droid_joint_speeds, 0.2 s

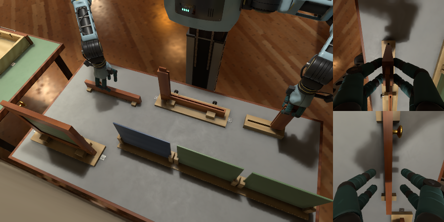R joints 93 77 -118 113 80 -66 -142, 393 -348 99, 0 0 -100, -100 0 0, 48, tips 19 -32 131, 19 32 131, -19 32 131, -19 -32 131. L joints 116 109 -120 123 -100 90 17, 319 443 186, 0 0 -100, 100 0 0, 12, tips 19 13 130, 19 -15 131, -19 -14 130, -19 14 130. Torso joints 766. Base. Camera 875 212 910, -46 -25 -85, -38 92 -6

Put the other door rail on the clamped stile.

[0.00, 0.00, 0.00, -0.01, 0.00, 0.01, 0.00, 0.57, 0.000, 0.000, 0.000, 0.000, 0.000, 0.000, 0.000, 0.000, 0.000, 0.000, 0.000, 0.000, 0.27, -0.06, 0.14, 0.19, 0.20, 0.38, 0.23, 1.00, 0.001, 0.004, 0.005, 0.000, 0.000, 0.000, 0.000, 0.000, 0.000, 0.000, 0.000, 0.000, 0.002, 0.000, 0.000, 0.00]
